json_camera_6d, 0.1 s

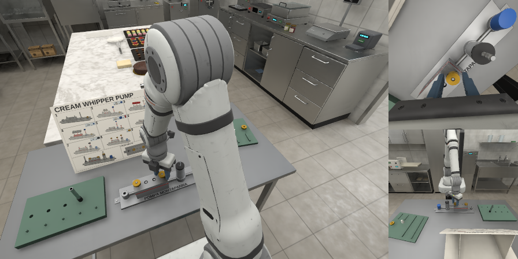R -127 175 739, 0 73 68, 93 25 -27, 39. Base. Camera 715, 0 -73 -68
{"arm": {"position": [-0.127, 0.175, 0.739], "rotation": [0.368, -0.635, 0.679, 0.930, 0.251, -0.269], "gripper": 0.039}, "base": [0.000, 0.000, 0.000]}

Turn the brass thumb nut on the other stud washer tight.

{"arm": {"position": [-0.126, 0.175, 0.739], "rotation": [-0.103, -0.680, 0.726, 0.995, -0.071, 0.074], "gripper": 0.039}, "base": [0.000, 0.000, 0.000]}
